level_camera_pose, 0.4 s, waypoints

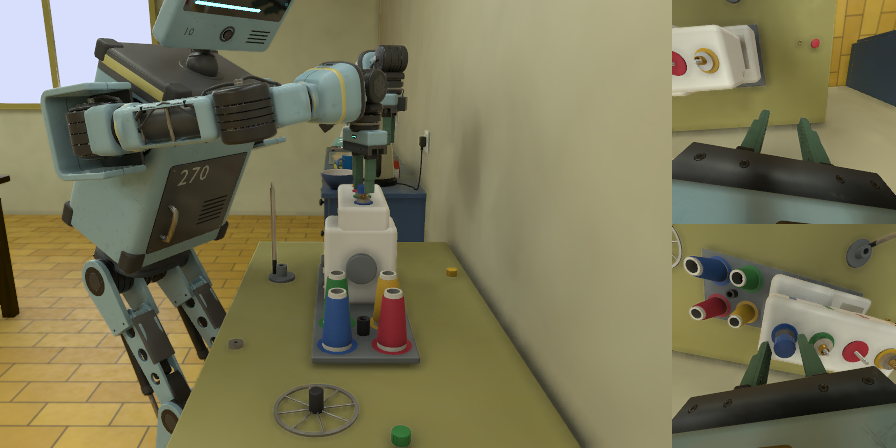R 61 233 1148, 1 100 0, -45 0 89, 38. L 142 171 1465, 0 100 0, 29 0 96, 40. Base. Camera 517, 0 27 96, 100 0 0
R515558537501600500455500589038 L536543616500600500529500596040 B500500500

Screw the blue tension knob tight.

R515558537500600500451500587000
